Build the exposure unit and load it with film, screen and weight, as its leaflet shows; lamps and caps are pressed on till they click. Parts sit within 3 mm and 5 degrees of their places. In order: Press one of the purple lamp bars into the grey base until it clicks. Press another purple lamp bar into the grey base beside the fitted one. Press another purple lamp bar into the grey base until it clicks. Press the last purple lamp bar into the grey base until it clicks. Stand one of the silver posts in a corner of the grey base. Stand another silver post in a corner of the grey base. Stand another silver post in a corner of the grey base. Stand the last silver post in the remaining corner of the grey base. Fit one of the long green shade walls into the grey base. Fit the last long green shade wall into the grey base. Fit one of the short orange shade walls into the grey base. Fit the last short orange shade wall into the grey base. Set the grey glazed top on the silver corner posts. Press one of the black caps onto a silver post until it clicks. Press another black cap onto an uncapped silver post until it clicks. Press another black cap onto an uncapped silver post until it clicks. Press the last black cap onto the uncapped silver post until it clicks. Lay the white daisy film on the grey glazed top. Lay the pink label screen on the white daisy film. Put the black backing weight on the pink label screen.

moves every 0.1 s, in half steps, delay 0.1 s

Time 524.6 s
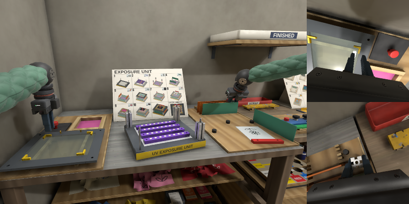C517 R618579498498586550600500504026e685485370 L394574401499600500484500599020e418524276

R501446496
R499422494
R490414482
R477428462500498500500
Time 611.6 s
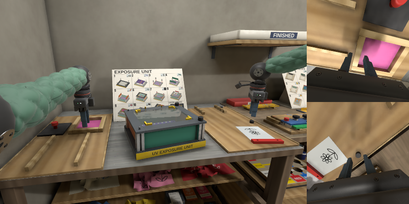C517 R625579448500600500534500594034e700464364 L422578422500600501484499599034e435522294

hold
R501494496
hold
hold
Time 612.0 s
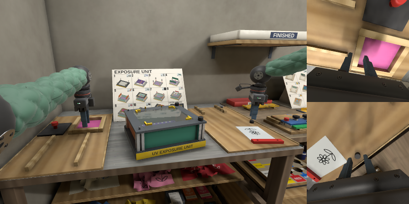C517 R625580448500600500535500594034e700464364 L422578422500600501484499599034e435522294

hold
R498510498
R499522496
R501528496
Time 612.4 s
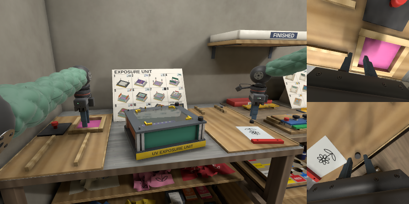C517 R625581448500600500535500594034e700465364 L422578422500600501484499599034e435522294

R500524498
R499514496
R499502496
hold
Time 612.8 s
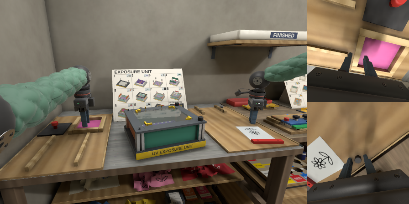C517 R625587448500600500535500594034e698468364 L422578422500600501484499599034e435522294

hold
hold
R500496498500500498466
hold
R500496498500500500500
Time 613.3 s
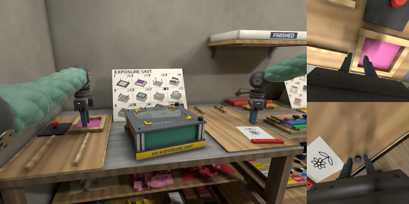C517 R625587448500600500535500594034e698468364 L422578422500600501484499599034e435522294

hold
hold
hold
R499494496
R499480496
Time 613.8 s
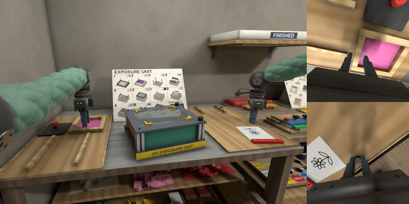C517 R625587448500600500535500594019e698468364 L422578422500600501484499599034e435522294

R497462495
R483442490
R466432481
R436438467500502500500
